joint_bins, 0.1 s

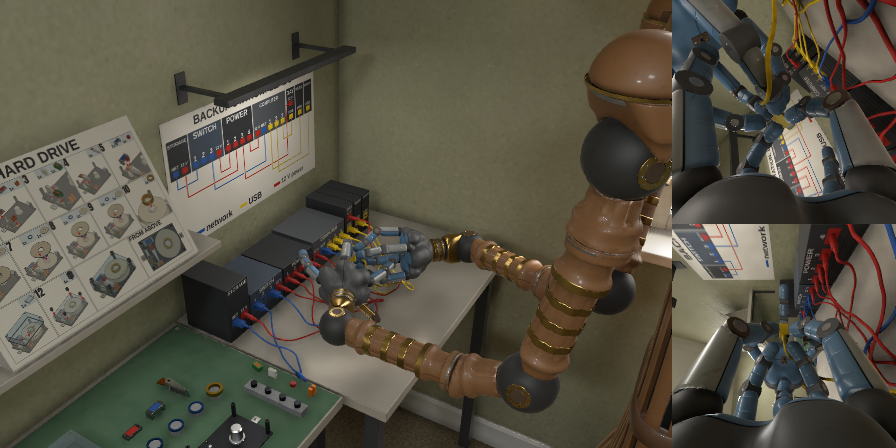R joints 84 -33 -54 100 67 -71 125, 660 -13 134, 75 66 0, -47 53 -70, 26, tips 0 -23 179, 23 0 179, 0 23 179, -23 0 179. L joints 47 6 -51 84 96 -61 -92, 689 -1 134, 43 -90 0, 0 0 -100, 10, tips 0 15 161, 115 0 177, 0 -15 161, -116 0 177. Torso joints 455. Base. Camera -12 1209 1011, 45 -74 -49, -85 -52 0

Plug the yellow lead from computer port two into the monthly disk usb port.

128 128 128 128 128 128 128 25 128 130 128 126 128 128 128 126 128 130 128 128 128 128 128 128 128 128 128 0 128 128 128 128 128 128 128 128 128 128 128 128 128 128 128 128
